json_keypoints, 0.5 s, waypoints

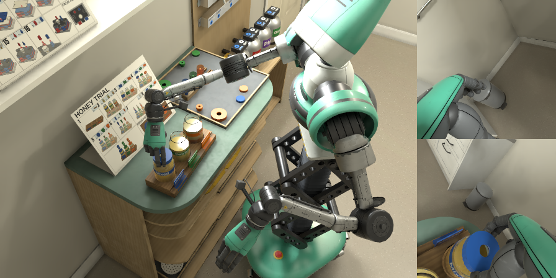R 580 57 950, 1 0 -100, 2 100 0, 64, tips 15 8 125, 25 87 125, 7 87 125, -10 40 61, -21 40 55. L 350 455 969, -1 1 -100, -82 -57 0, 96, tips 15 12 123, 21 -106 124, 4 -106 125, -12 -107 122, -28 -104 102. Base. Camera 448 1001 2083, -3 -67 -74, -100 5 -1
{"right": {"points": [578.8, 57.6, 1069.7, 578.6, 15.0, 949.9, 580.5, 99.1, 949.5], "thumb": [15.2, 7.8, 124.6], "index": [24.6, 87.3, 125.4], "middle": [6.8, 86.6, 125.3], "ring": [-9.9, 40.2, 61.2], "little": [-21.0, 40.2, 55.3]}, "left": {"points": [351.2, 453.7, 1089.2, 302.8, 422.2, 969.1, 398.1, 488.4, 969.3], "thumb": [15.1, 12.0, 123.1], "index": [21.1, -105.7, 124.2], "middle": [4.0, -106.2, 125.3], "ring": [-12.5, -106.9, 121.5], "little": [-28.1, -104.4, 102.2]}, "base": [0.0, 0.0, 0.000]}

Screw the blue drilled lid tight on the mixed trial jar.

{"right": {"points": [577.9, 56.7, 1069.6, 558.0, 29.1, 949.3, 599.8, 84.8, 949.8], "thumb": [17.2, 36.4, 120.4], "index": [22.8, 70.4, 124.2], "middle": [6.0, 71.8, 122.6], "ring": [-9.9, 40.7, 57.8], "little": [-21.2, 41.0, 52.3]}, "left": {"points": [351.0, 452.7, 1089.7, 302.7, 421.3, 969.5, 398.0, 487.5, 969.9]}, "base": [0.1, -0.1, 0.000]}
